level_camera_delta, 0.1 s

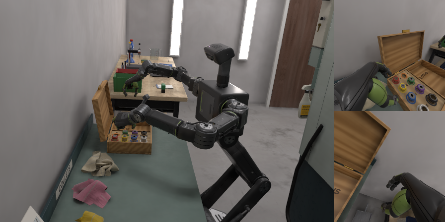R -199 605 1895, 0 100 -1, -99 0 14, 46, tips 15 16 124, 23 77 126, 6 77 125, -10 41 66, -22 39 59. L -165 605 1388, 4 79 62, 96 13 -23, 58, tips 15 -10 124, 23 -83 126, 7 -83 125, -10 -40 66, -22 -40 59. Base. Camera 792, 2 35 94, 100 -7 0

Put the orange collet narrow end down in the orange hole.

R500500500500500500501t500500500i500500500m500500500r500500500l500500500 L483491480514491494501t500499500i500500500m500500500r500500500l500500499 B500500500
